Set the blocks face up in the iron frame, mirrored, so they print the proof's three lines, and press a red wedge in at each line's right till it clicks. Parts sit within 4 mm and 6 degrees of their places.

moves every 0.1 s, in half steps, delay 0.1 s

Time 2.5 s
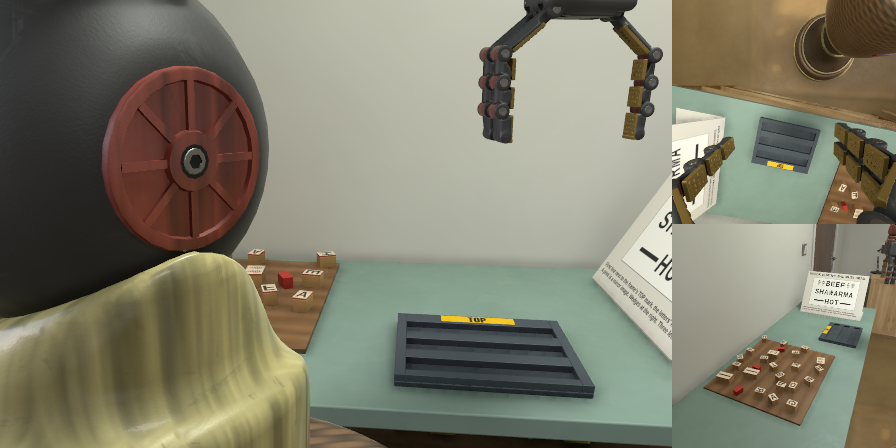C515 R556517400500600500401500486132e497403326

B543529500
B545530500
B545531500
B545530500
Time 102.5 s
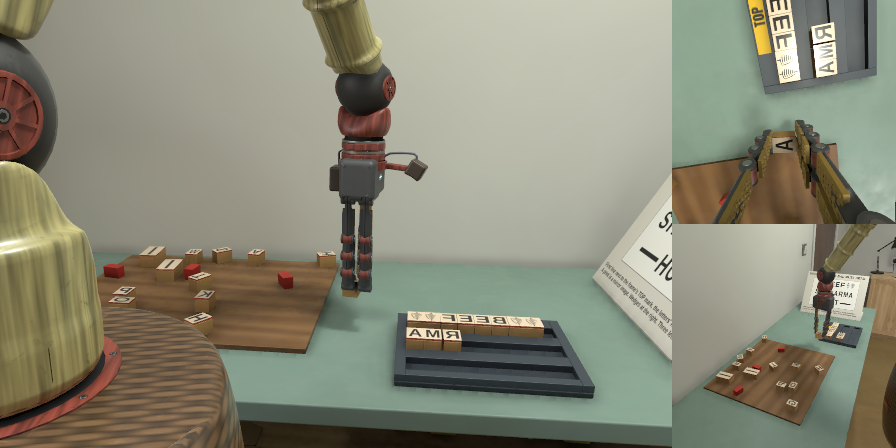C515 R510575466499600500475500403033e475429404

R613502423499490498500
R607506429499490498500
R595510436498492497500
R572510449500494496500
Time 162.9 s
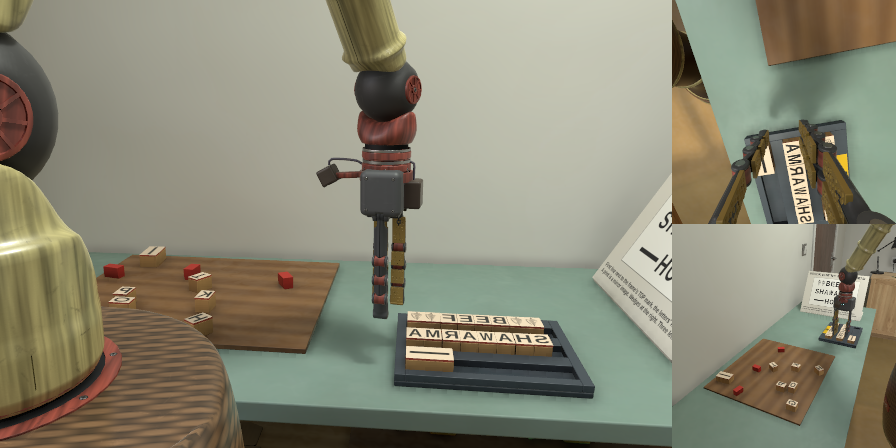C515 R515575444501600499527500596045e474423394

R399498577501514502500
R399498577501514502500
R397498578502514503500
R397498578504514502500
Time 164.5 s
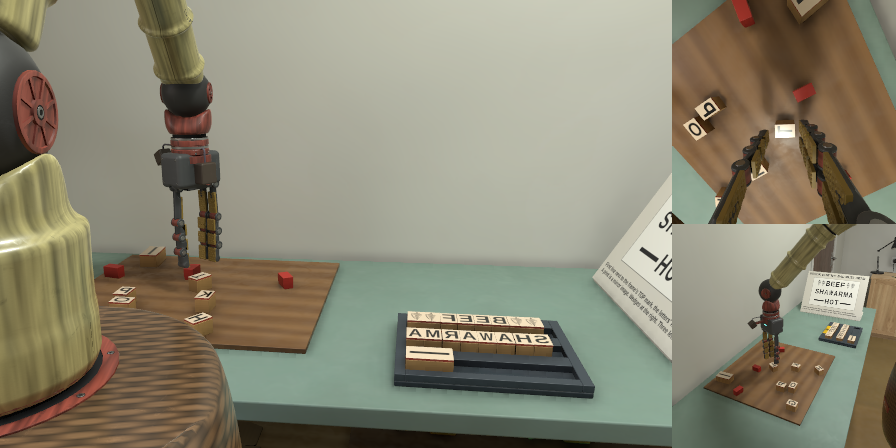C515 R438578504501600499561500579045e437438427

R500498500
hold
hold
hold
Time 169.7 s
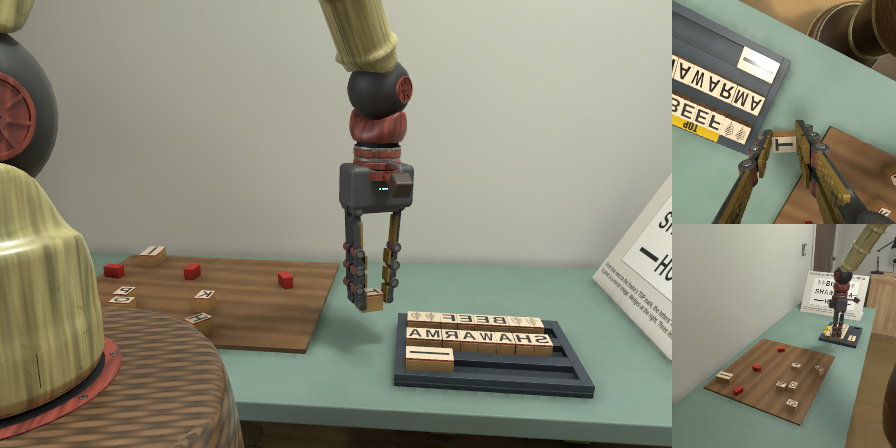C515 R516575446499600501410499457033e476424395

R591502433499410498500
R584506437499416498500
R574508443501426497500
R556508456501442497500
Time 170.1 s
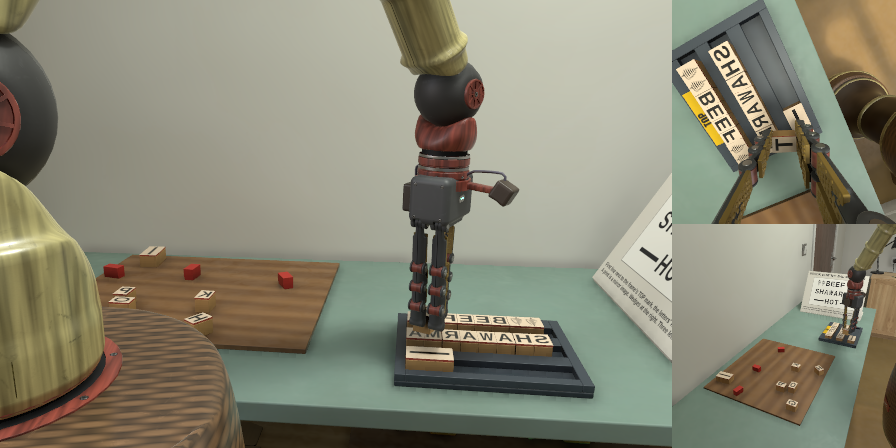C515 R533576434498600500449500414033e486426389

R540508470499460498500
R523502484499476498500
R509500492499488498500
hold
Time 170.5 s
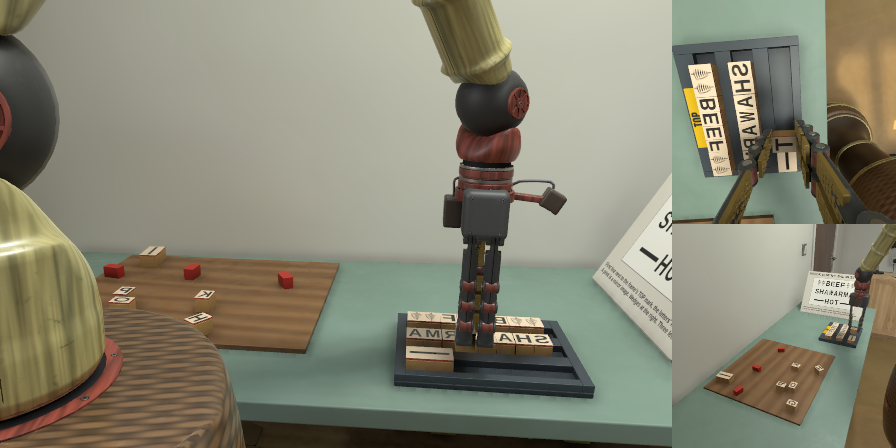C515 R545578425499600500486500401033e491429386

hold
hold
hold
hold
hold
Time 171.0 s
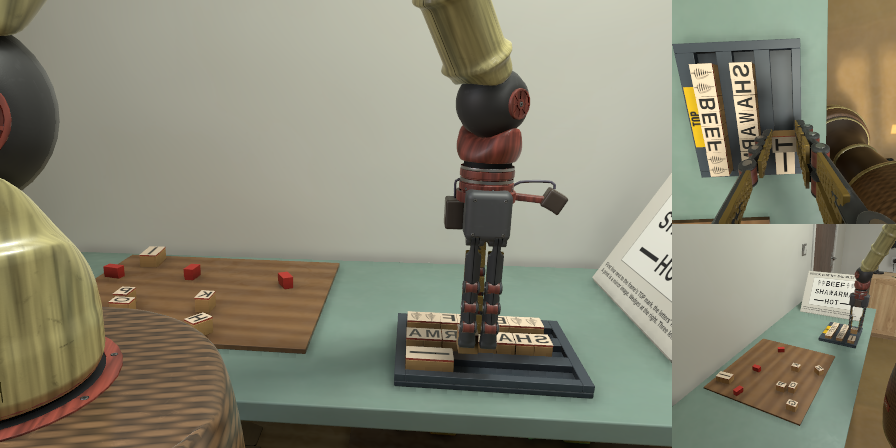C515 R545579425500600500488500401033e491429386

R496496498
hold
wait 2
R499508498
R499518498500498500500
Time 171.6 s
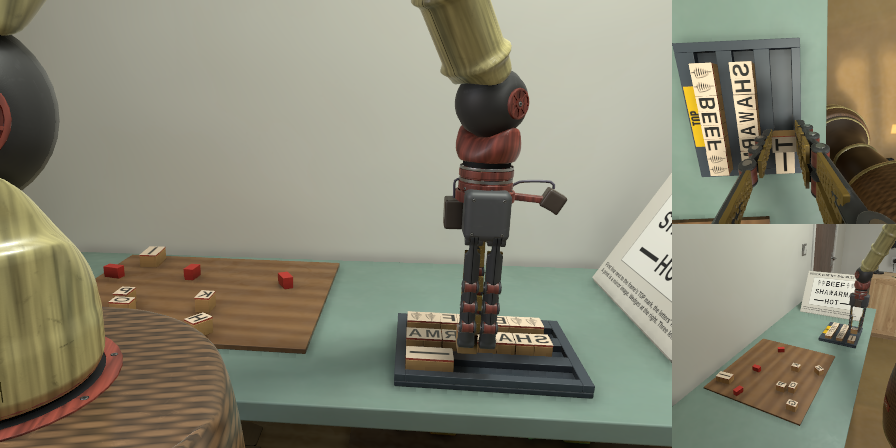C515 R545579425500600500487500401033e491429386

R499524498
R499520498
R496518498
R496516498
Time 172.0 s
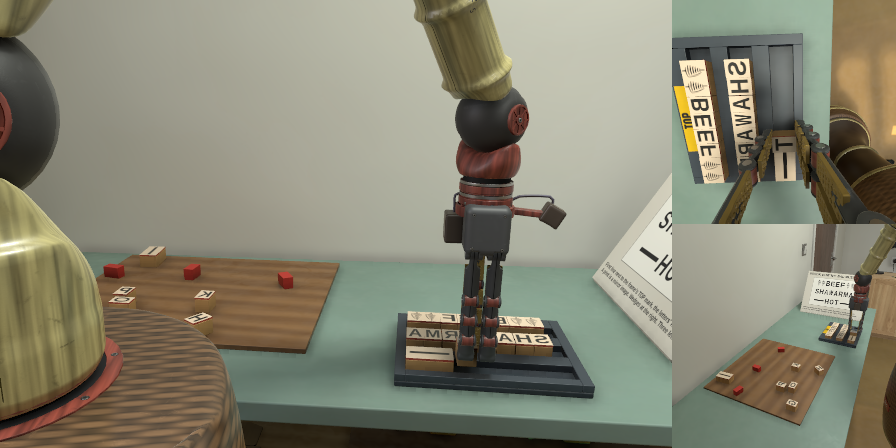C515 R545583425499600499488499401033e494432388

R497512499
R496510498
hold
hold
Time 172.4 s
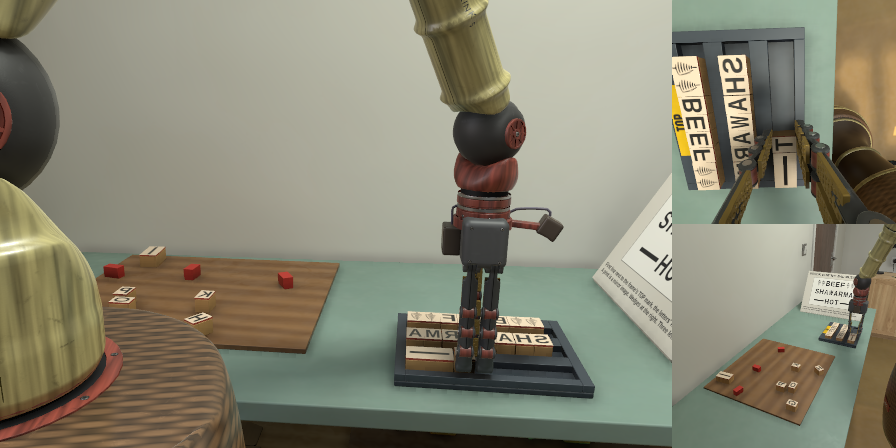C515 R545587425499600500488500401033e495434389

hold
hold
R499496498500500500511
hold
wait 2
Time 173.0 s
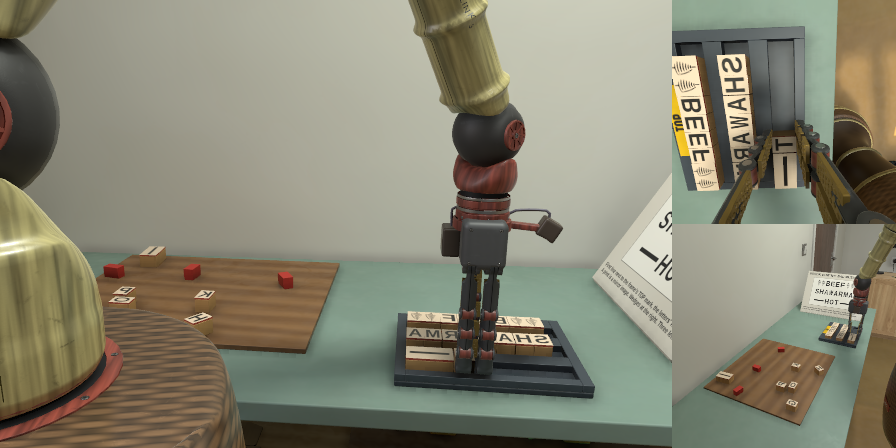C515 R545587425500600500488500401033e495434389

hold
hold
hold
R498486497
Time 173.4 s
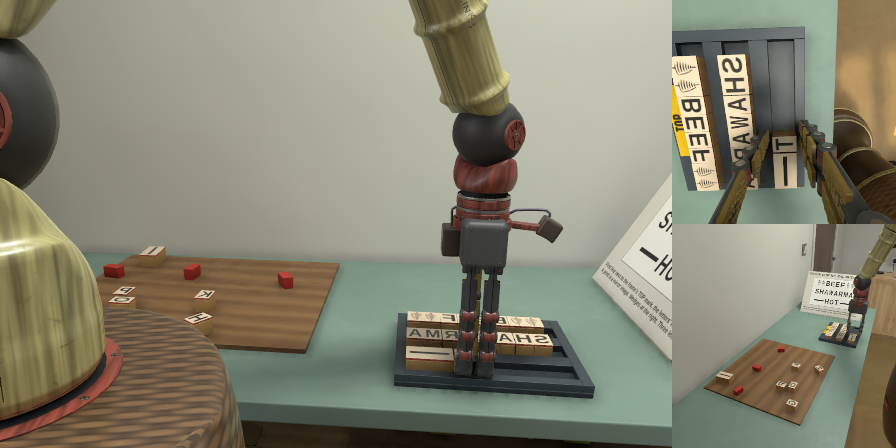C515 R545587425499600500488500401044e495434389

R496472498
R489454502502496499500
R473446509500490500500
R439452522500478500500
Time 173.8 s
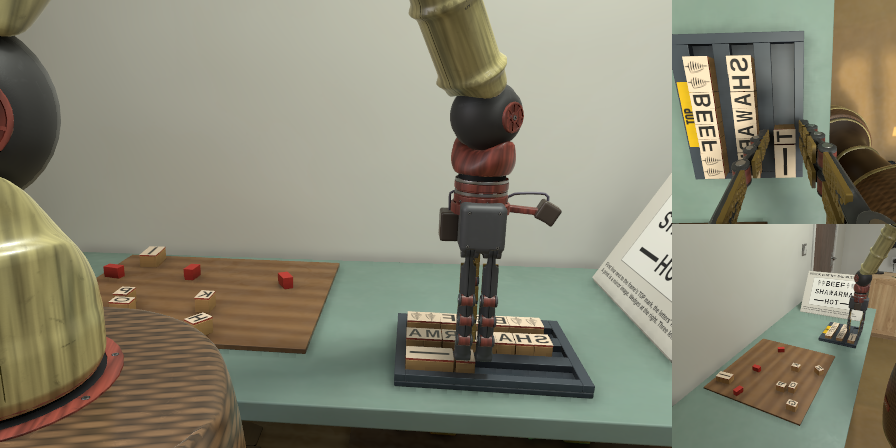C515 R544582425500600500489500401044e492430387

R405468536500468500500
R380484544500460500500
R370494547499456503500
R369498548499456503500
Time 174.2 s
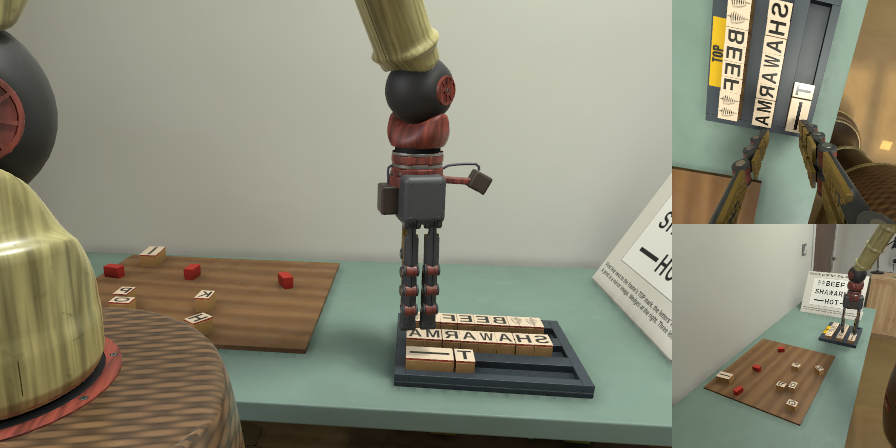C515 R522575434501600500515500401044e479423388

R370498550501456502500
R369498548501454502500
R369496548502454503500
R369498548502454503500
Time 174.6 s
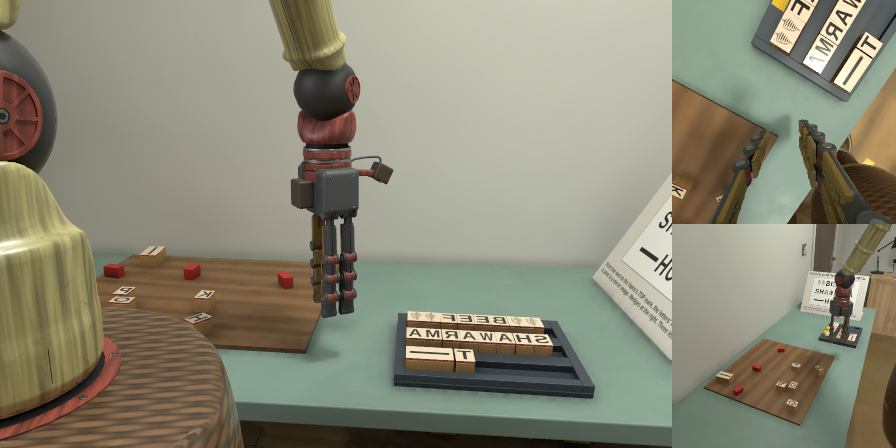C515 R495575445501600499547499412044e465421393

R367498549502454503500
R367498549501456502500
R368498551501456502500
R368498551500454504500
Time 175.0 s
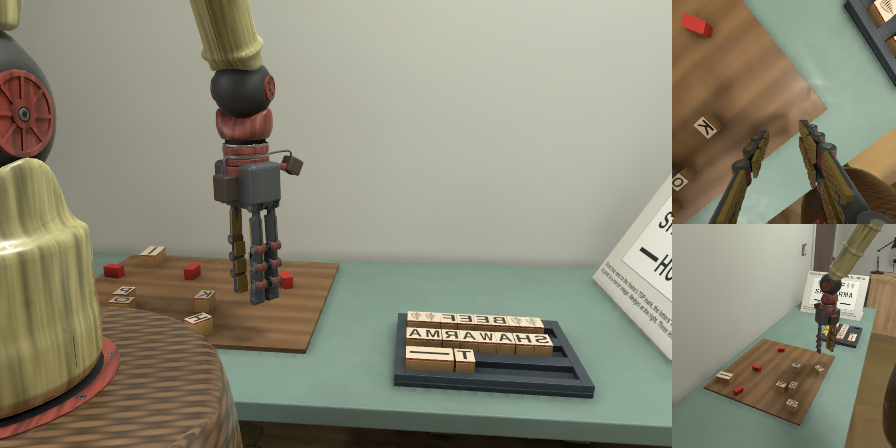C515 R467575456502600499573498432044e452420398

R368498551500454504500
R370500550502456503500
R371504549502456503500
R381506546500458504500
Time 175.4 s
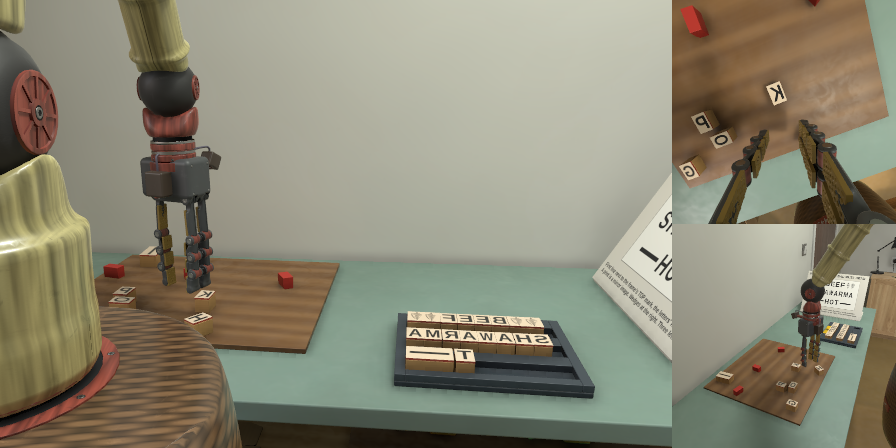C515 R439576468502600499591498459044e439422404

R394510541500464504500
R419510531502472503500
R443508521502480503500
R469504514502488503500
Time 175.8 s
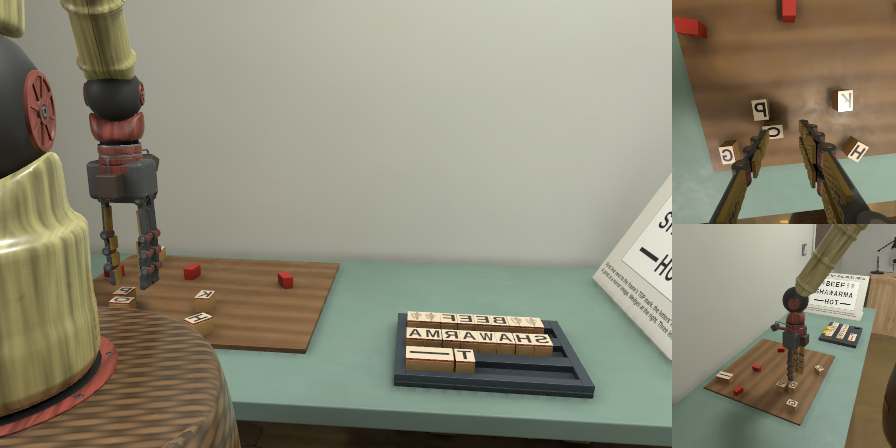C515 R418578476501600499599499483044e428427410

R487502505
R498500501501498502500
hold
hold
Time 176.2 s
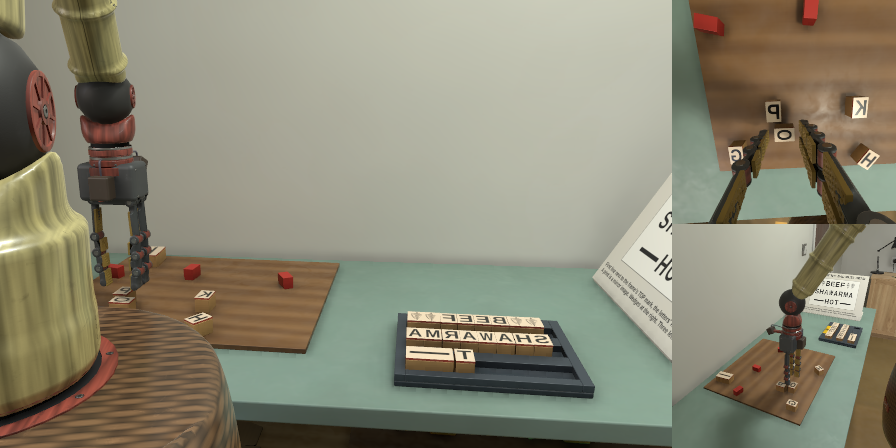C515 R415579477500600500599500487044e426428412

hold
hold
hold
R503496498
R504496500
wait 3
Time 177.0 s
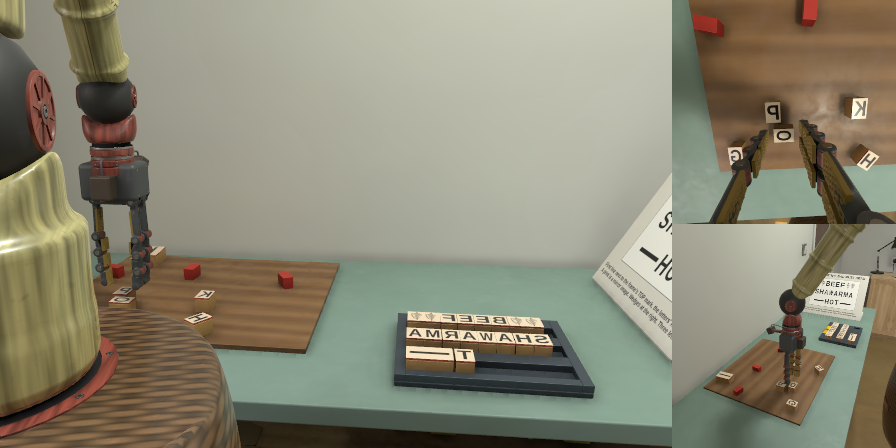C515 R415579477500600500599500487044e426428412

R501510497
R501524497
R502532496
R503530498
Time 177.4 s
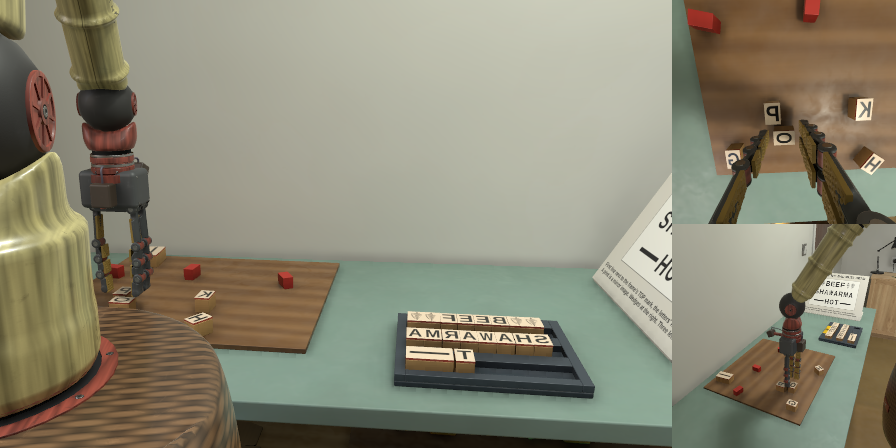C515 R415583477500600500599500487044e425430414

R503522498
R502510499
R501502497
hold
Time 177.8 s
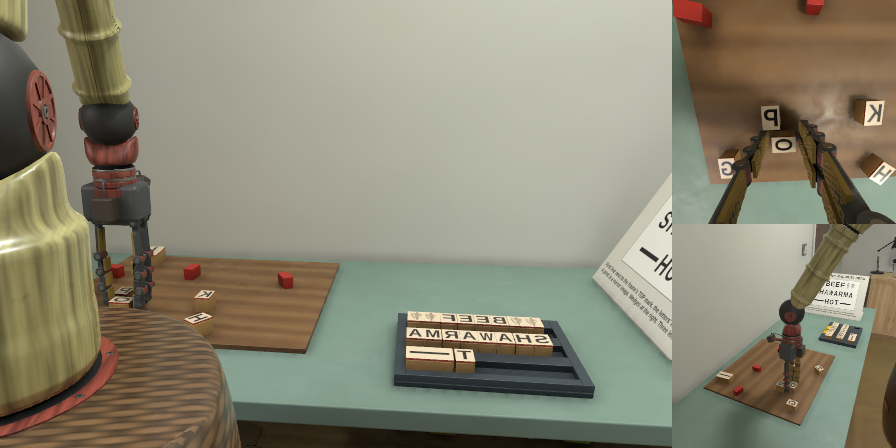C515 R415587477500600500599500487044e425433417

hold
R502496499500500500480
hold
hold
hold
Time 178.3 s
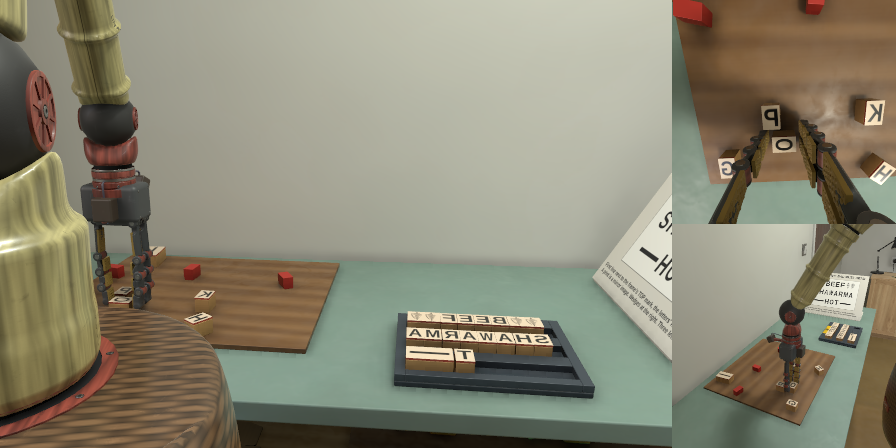C515 R415587477500600500599500487044e425433417

hold
hold
hold
hold
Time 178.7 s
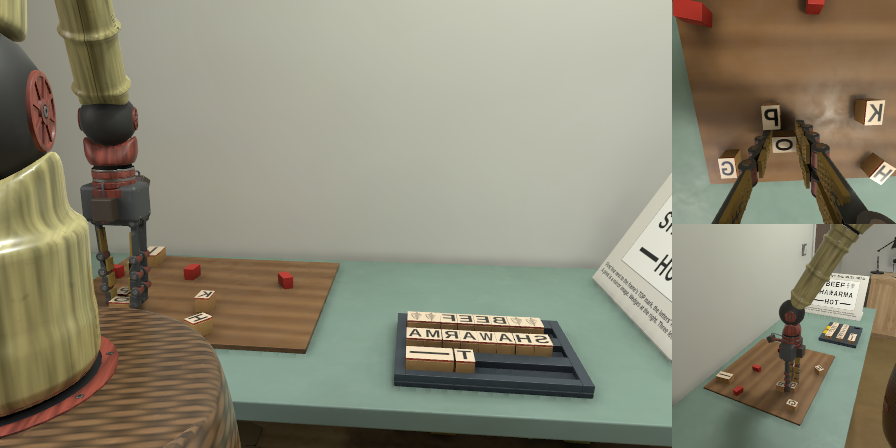C515 R415587477500600500599500487033e425433417

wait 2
R503486498
R503472498
R503454498
R509442495500502500500
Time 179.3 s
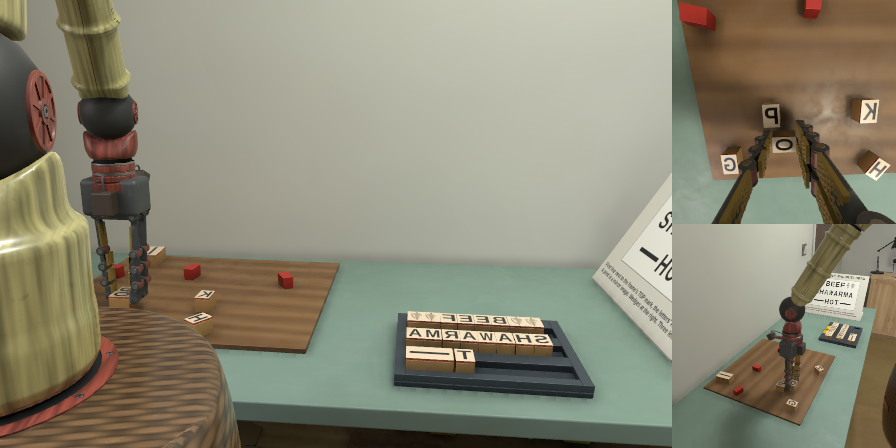C515 R415584477500600500599500487033e425431415

R532450488500510500500
R560468477498520501500
R595486464498530501500
R619492454500538500500
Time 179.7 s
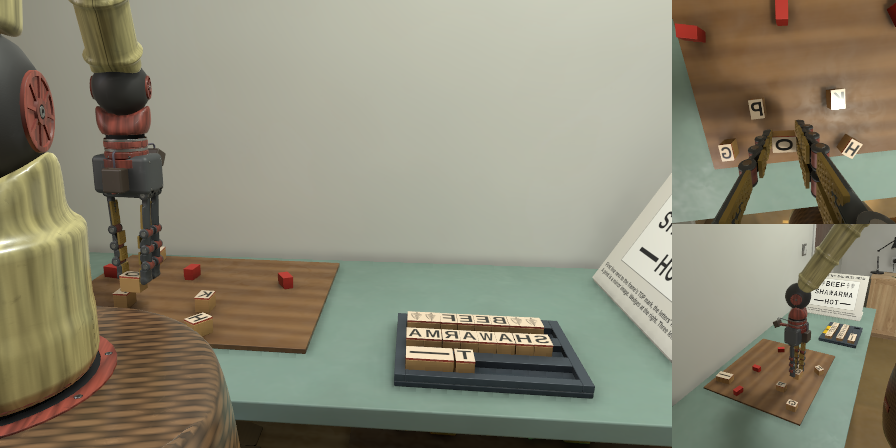C515 R424575474500600500597500477033e429425409

R629496448499542498500
R631496447499542498500
R630498450499542498500
R630498450498544497500
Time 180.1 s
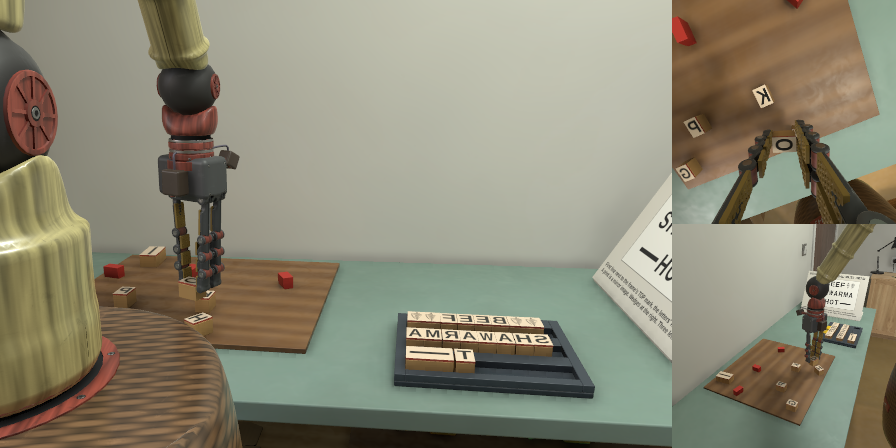C515 R451575463498600500586502449033e442421402

R632498449498544497500
R631498447498544497500
R629498448498544497500
R629498448498542497500
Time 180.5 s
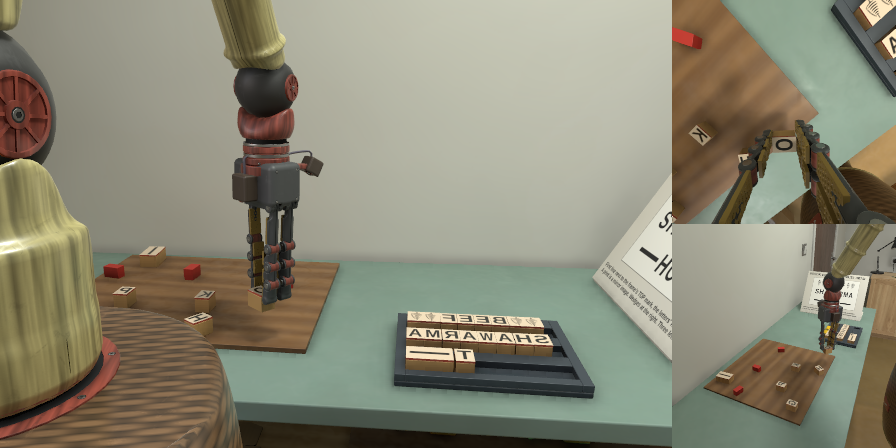C515 R479575452498600500565501424033e456420397

R630498450500542496500
R630498450500544496500
R629496448498544497500
R629498448498544497500
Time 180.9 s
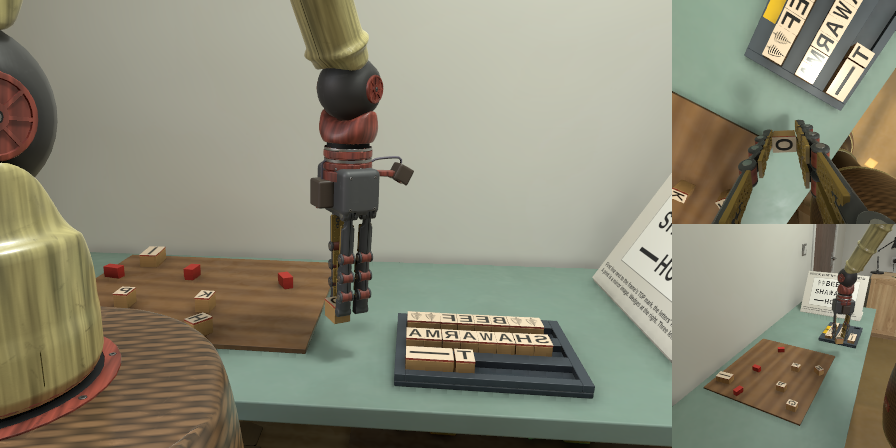C515 R504575443499600501541501409033e469421392

R629500448498542497500
R626504450499542498500
R619506454499540498500
R606508459498534497500
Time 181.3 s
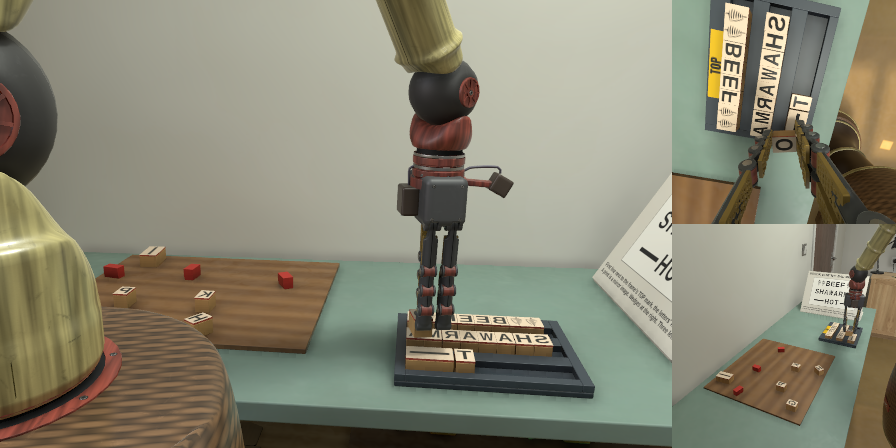C515 R535576431498600501507501400033e483425388

R580508467498526497500
R556508477498520497500
R531504486
R513500495501504497500
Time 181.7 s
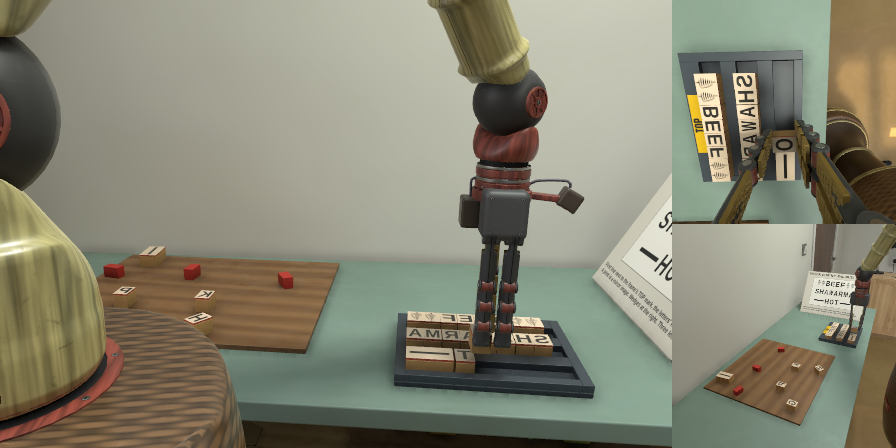C515 R550578425499600500490500401033e493430386

R503498498
hold
hold
hold
hold
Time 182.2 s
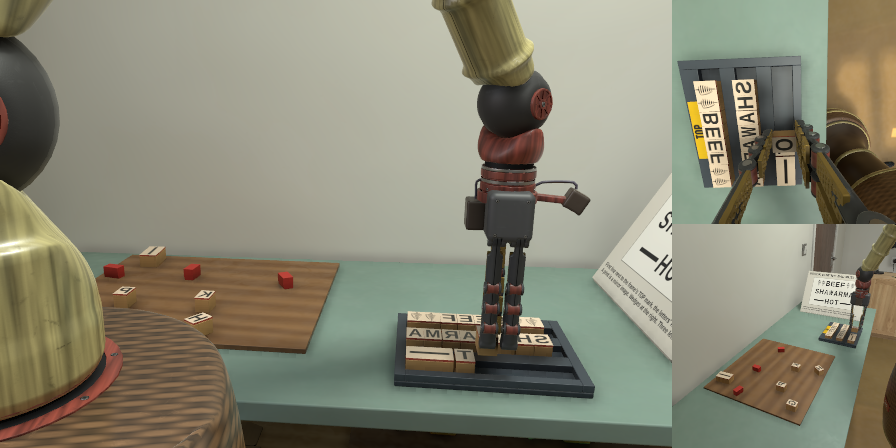C515 R552578424500600500488500401033e494430386

R496496498
hold
hold
hold
R497508499
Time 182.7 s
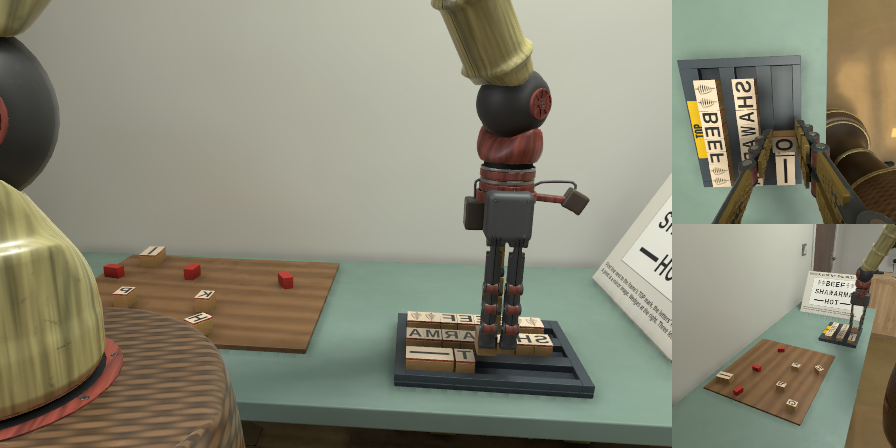C515 R551578424500600500488500401033e494430385

R496518498
R496522498
R499520498
R499518498
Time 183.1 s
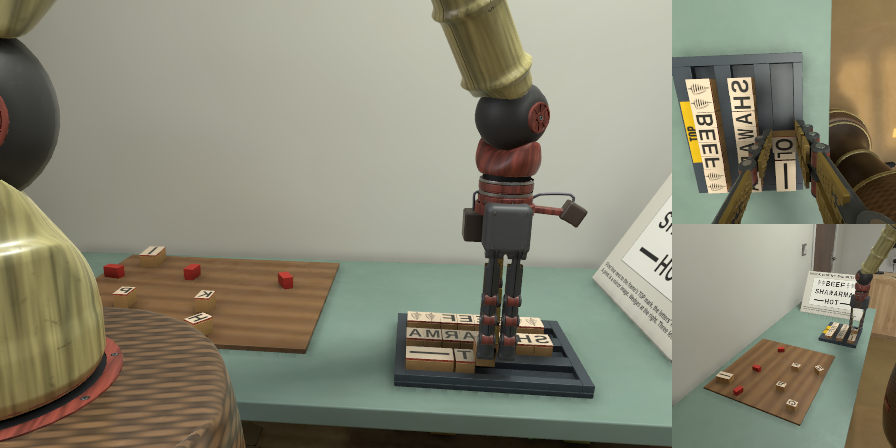C515 R551583424500600500488500401033e496432387

R496518498
R496512498
R496508498
hold
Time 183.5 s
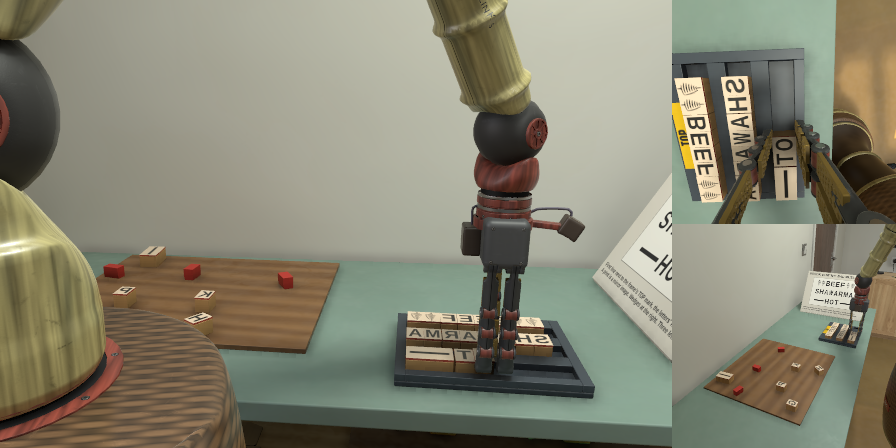C515 R551587424500600500488500401033e497435388

hold
hold
hold
R499496498500500500511
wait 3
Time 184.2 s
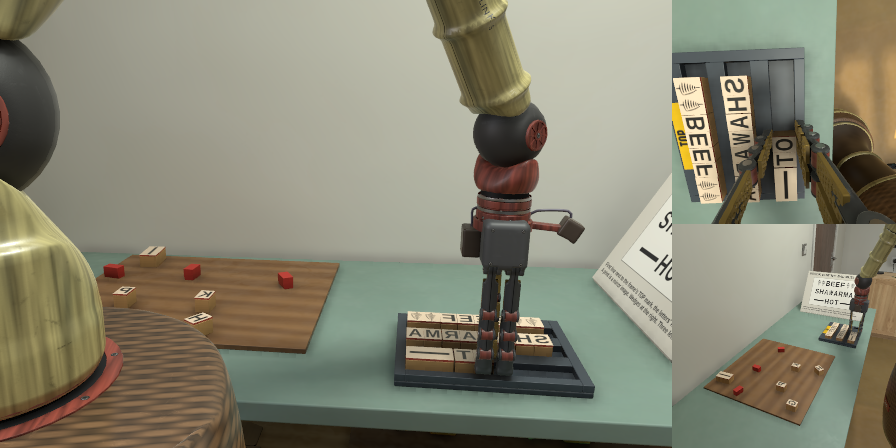C515 R551587424500600500488500401034e498435388

hold
hold
hold
R499486498
R496474498
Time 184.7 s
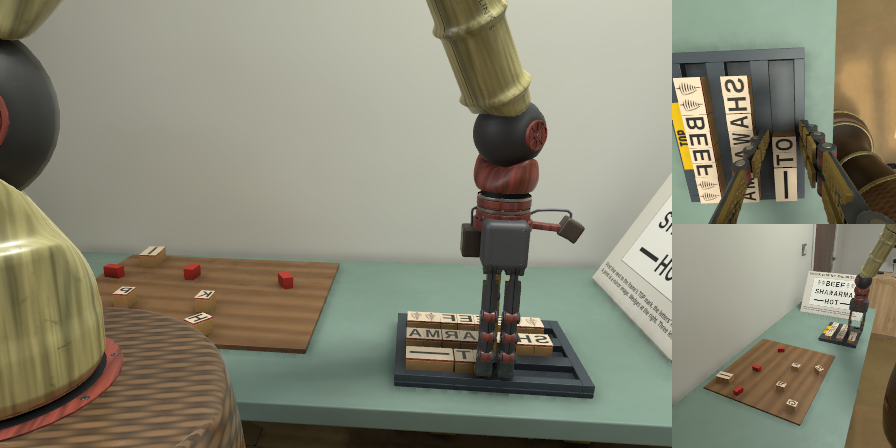C515 R551587424500600500488500401044e498435388

R487456501
R471446505500504500500
R439450519500510500500
R404468530498516501500
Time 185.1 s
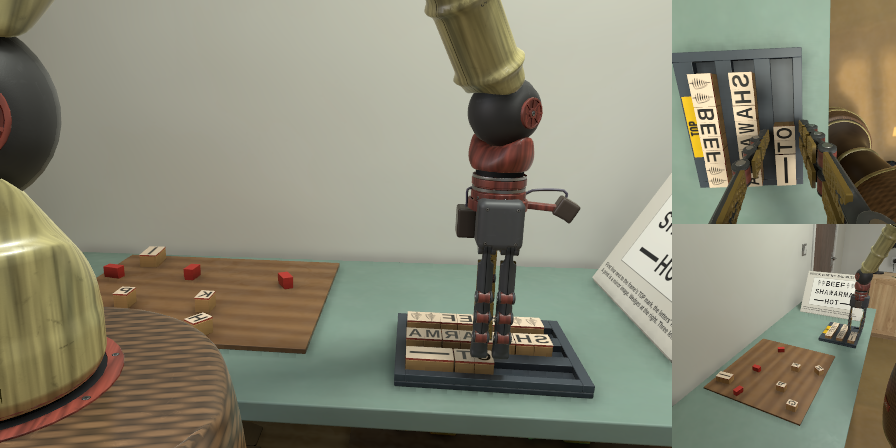C515 R548579425500600500487500401044e493430386

R380484537498520501500
R370494539500522500500
R365498539501524502500
R365498539501524502500
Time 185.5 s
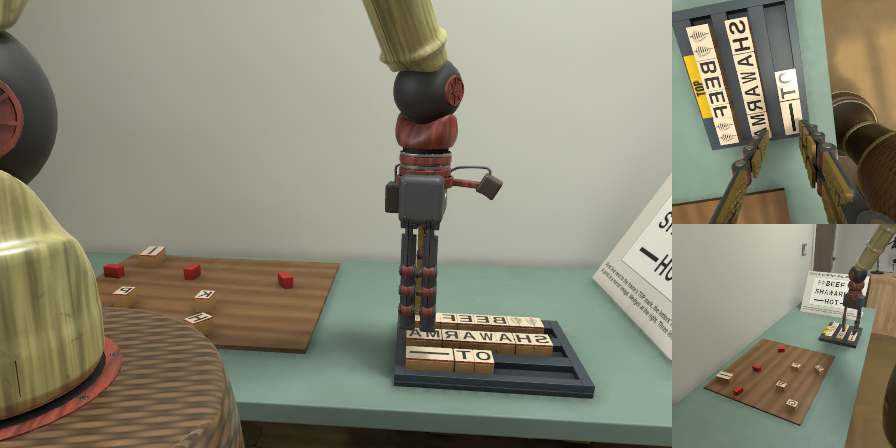C515 R525575433501600500473500404044e479423388

R368498540501522502500
R366498541501522502500
R366496541501522502500
R365498539502524503500
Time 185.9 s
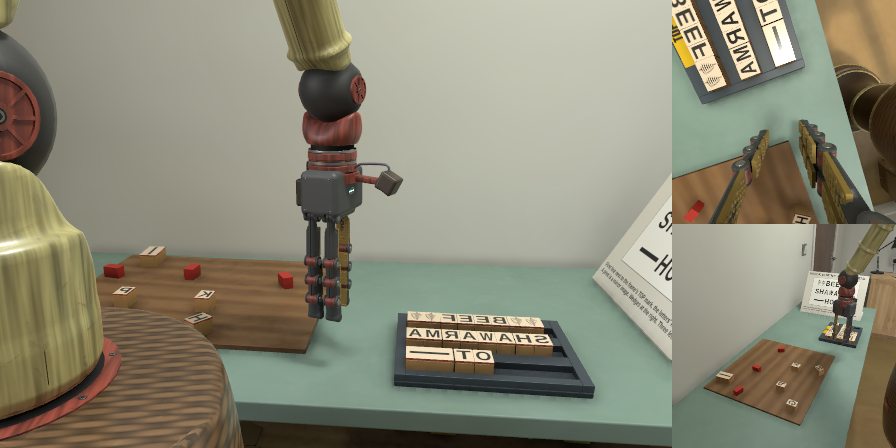C515 R496575442501600500457500410044e464420392

R366500541502524503500
R369504541502522503500
R378508536499520503500
R391510531499518503500
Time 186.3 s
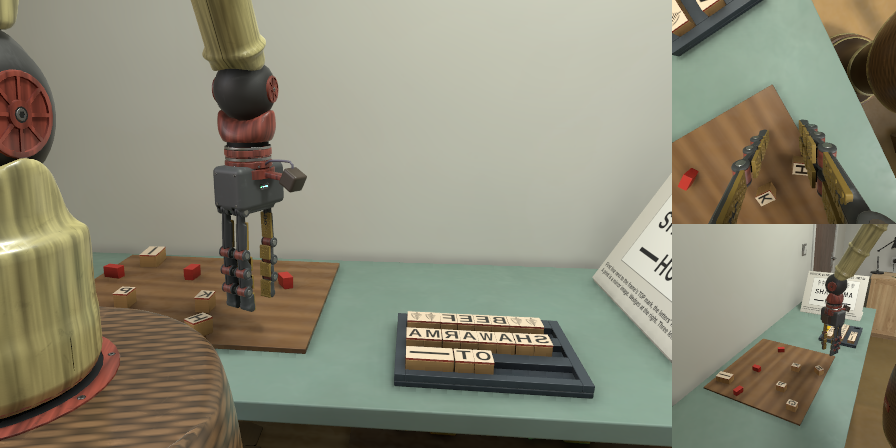C515 R468576451501600500442501418044e451419396

R417510525502514503500
R441508518502510503500
R467504510502506503500
R486502504
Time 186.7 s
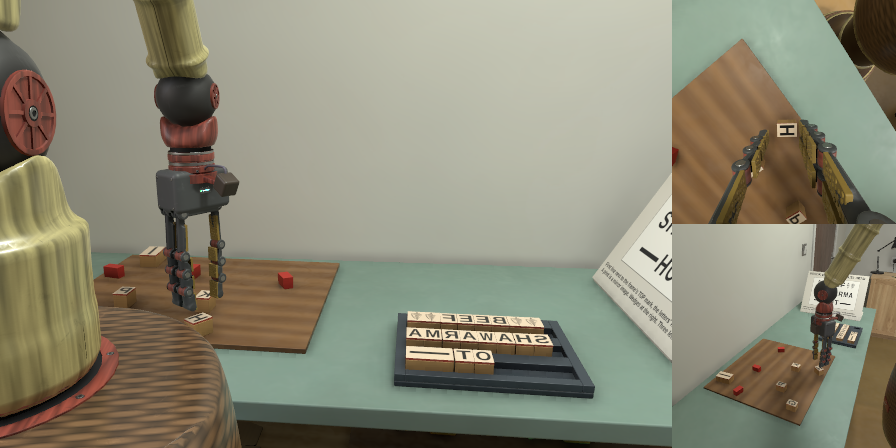C515 R451578457501600500434501425044e443421401

R497500499
hold
hold
hold
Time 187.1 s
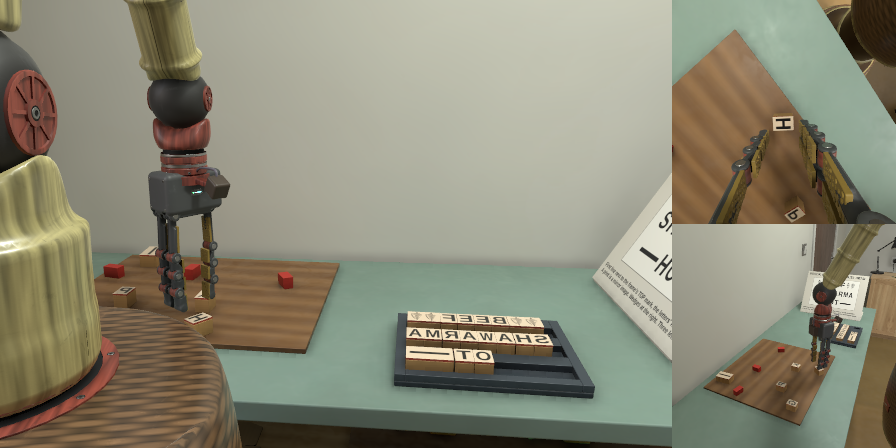C515 R447579458500600500433500426044e442422401

hold
R502498499
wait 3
R499510498
R499524498
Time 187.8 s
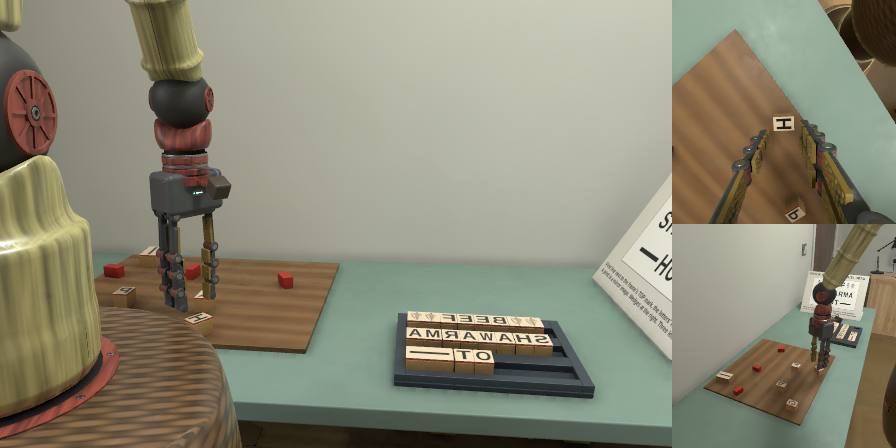C515 R448579458500600500433500426044e442422401

R500532500
R501528502
R501520497
R500510496
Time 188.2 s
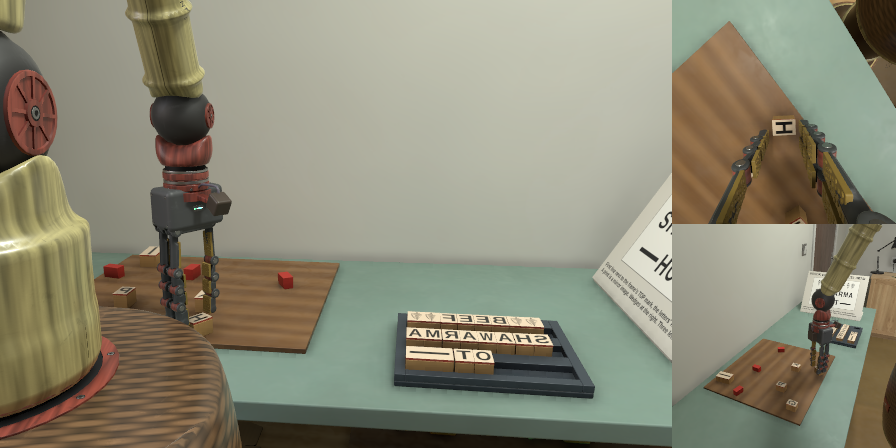C515 R447585458500600500433500426044e442426406

hold
R501498497
R502498499500500500480
hold
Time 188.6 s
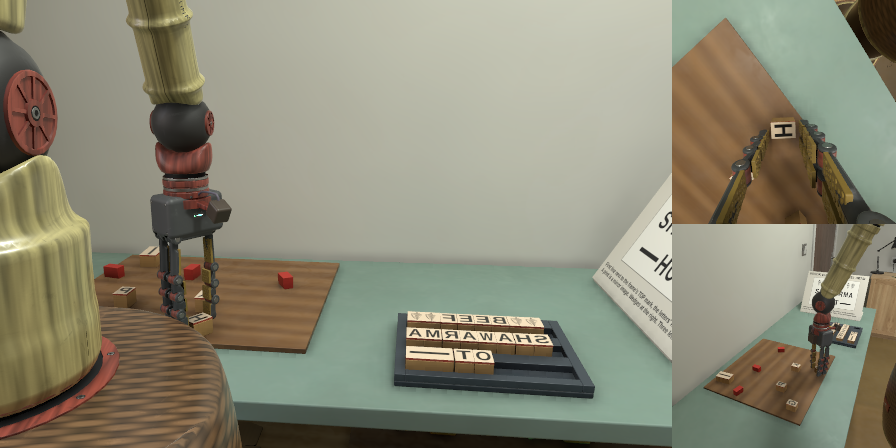C515 R447587458500600500433500426044e442427407

hold
hold
hold
hold
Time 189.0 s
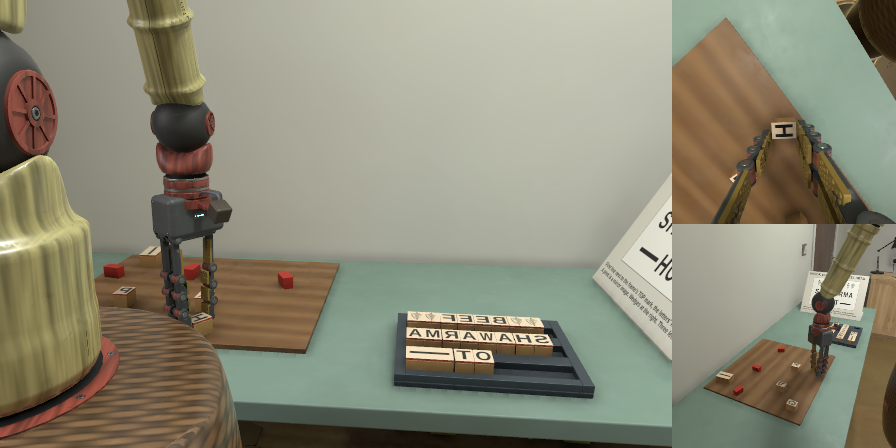C515 R448587458500600500433500426034e443427407

hold
hold
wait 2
R501486497
R501472497
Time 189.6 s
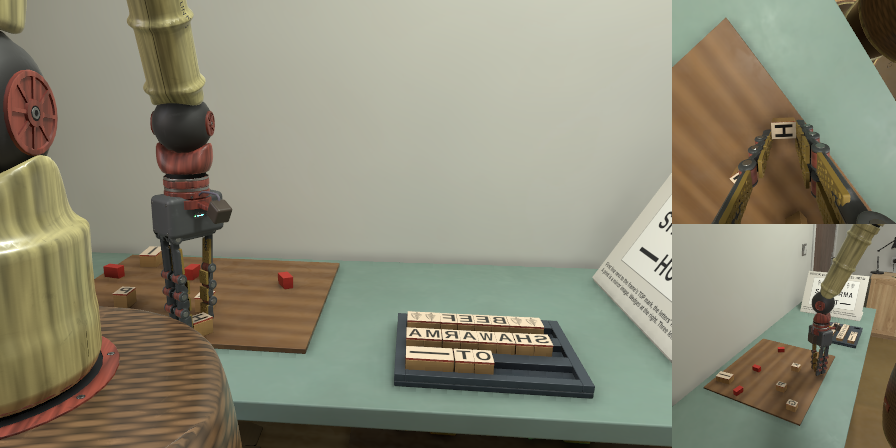C515 R447587458500600500433500426033e443427407

R501452497500502500500
R507442496500506500500
R532452491500520500500
R561470481500538500500
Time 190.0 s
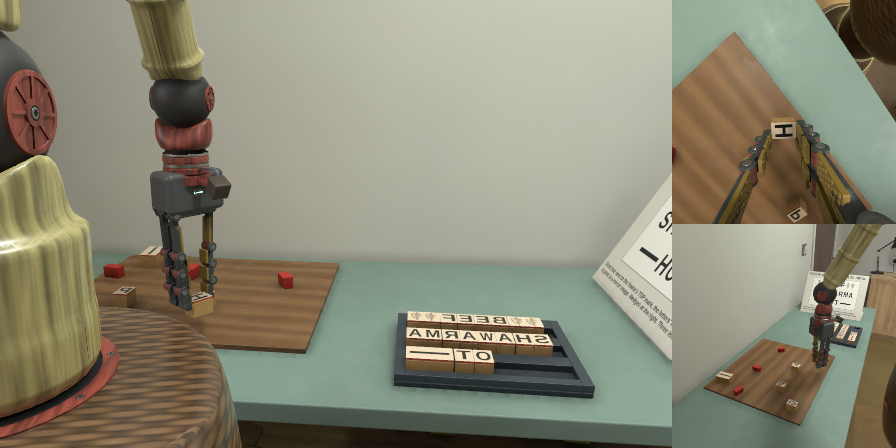C515 R449577458500600501430501428033e442422401

R594486471498560501500
R619492466500578500500
R631498459499586498500
R632498456498588497500
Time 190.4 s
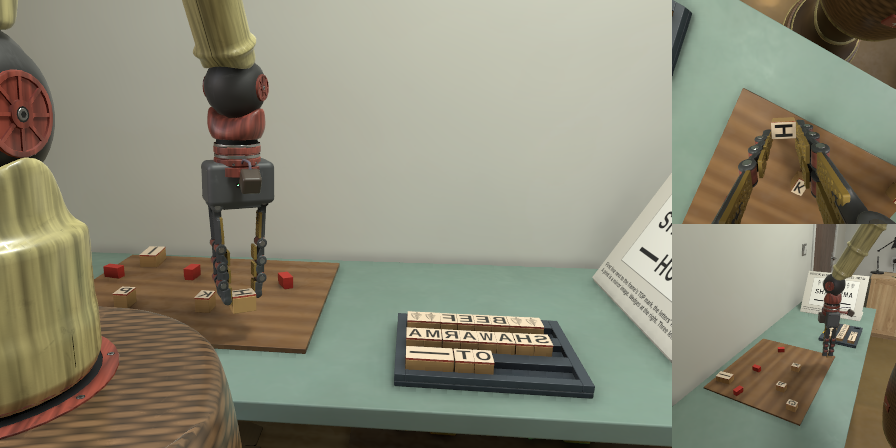C515 R470575451498600501405499469033e451419395

R632498456498588497500
R631498459498588497500
R631498459498588497500
R633498458498588497500
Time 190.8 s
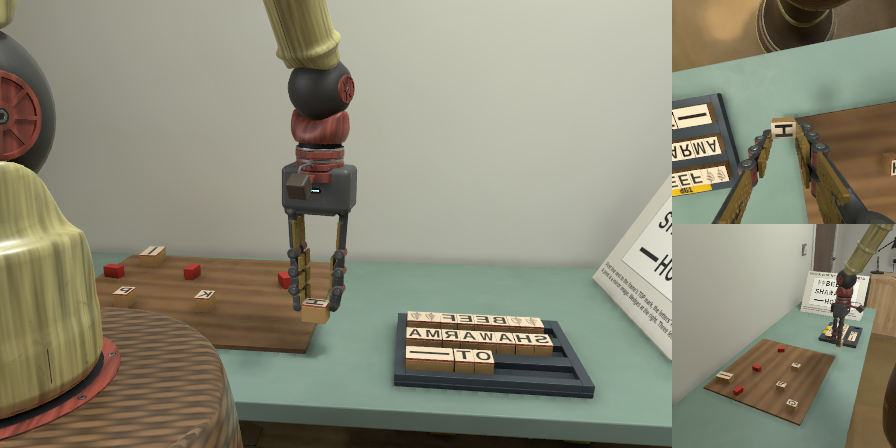C515 R498575442499600501405498533033e464420392

R633498458498588497500
R631498459498588497500
R631500459498588497500
R629502460498586497500
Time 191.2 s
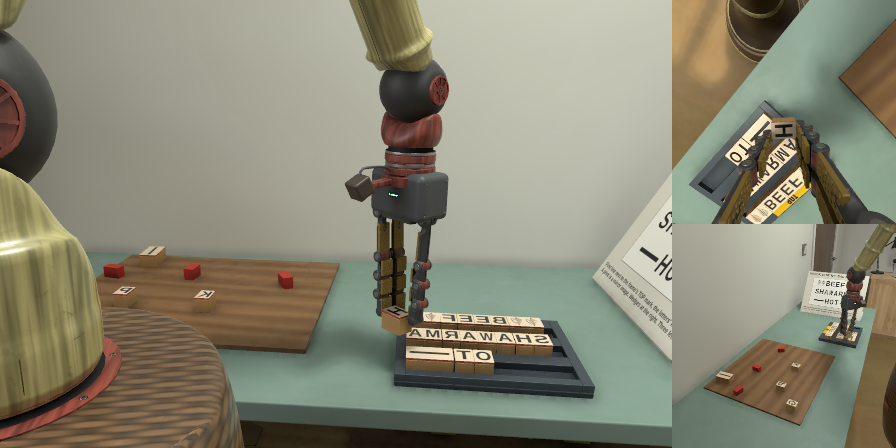C515 R523575434499600501438499579033e478423389

R620506463498580497500
R604510465499570498500
R582510473499554498500
R558508480498540497500
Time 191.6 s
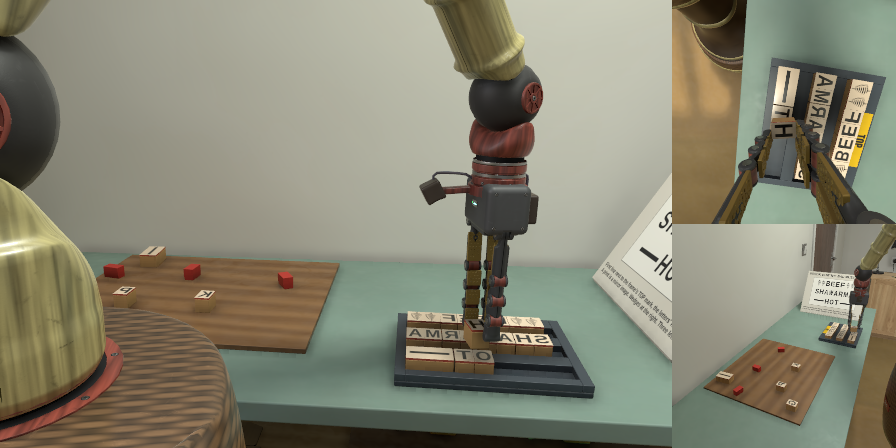C515 R551577425499600500497500600033e493429386

R531504489498524497500
R513500495501510497500
hold
hold
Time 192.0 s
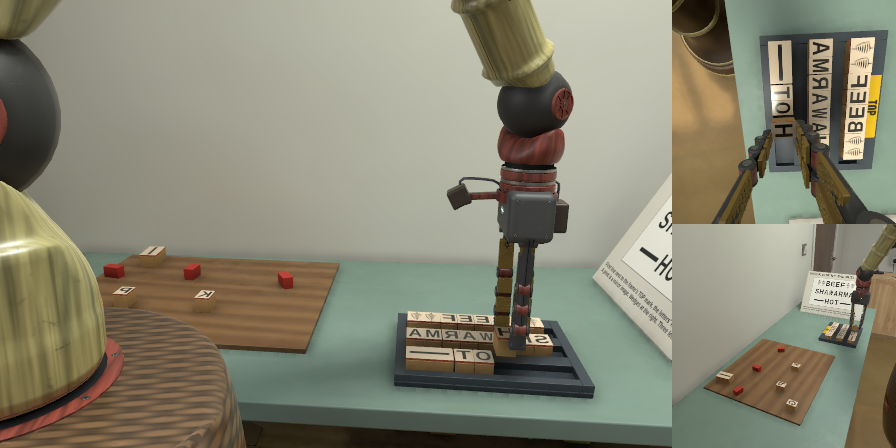C515 R558579424500600500513500599033e497432385

hold
hold
hold
R497496499
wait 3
